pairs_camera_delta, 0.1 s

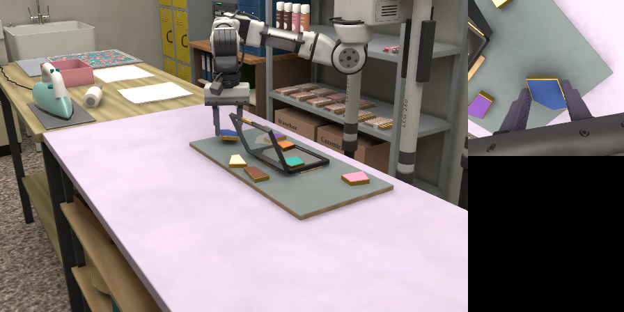R -14 -66 1315, 3 93 37, -100 1 6, 45. Camera 468, -3 -93 -37

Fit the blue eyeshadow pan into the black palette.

position x=+32 y=-8 z=-27 rotation rx=-1.0 ry=-15.9 rz=-6.1 grip=-3
